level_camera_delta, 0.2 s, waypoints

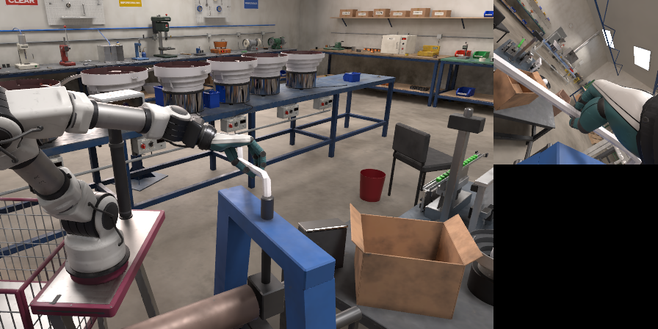R 19 373 902, 49 85 -17, 86 -44 27, 0, tips 15 40 124, 21 54 125, 4 52 125, -13 60 121. Camera 1541, 0 36 93, 100 0 0

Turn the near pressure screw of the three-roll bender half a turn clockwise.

R539498503510517495500t502515494i499491497m500498498r500500500
